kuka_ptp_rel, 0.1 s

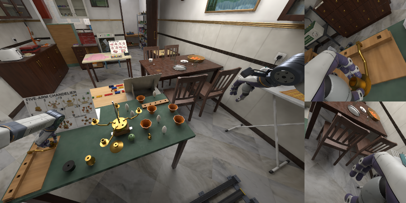R joints 99 80 -81 111 70 -74 42, 541 -418 1177, 9 -2 -100, 98 -17 9, 34, tips 14 23 124, 24 71 126, 6 72 125, -10 40 66, -21 39 60. L joints 76 60 -111 58 69 -81 132, 473 652 851, 0 3 -100, 57 -82 -2, 18, tips 15 -30 124, 24 -63 125, 6 -63 124, -10 -40 64, -21 -39 58. Torso joints 758. Base. Head 0 40. Camera 135 0 1480, 77 0 -64, 0 -100 0

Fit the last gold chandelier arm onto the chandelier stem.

L: GRIP(3.4)
L: SET_thumb({thumb_x 0.1, thumb_y -2.4, thumb_z -0.3})
L: SET_index({index_x 0.7, index_y 1.2, index_z -0.2})
L: SET_ring({ring_x 0.0, ring_y 0.0, ring_z -1.2})
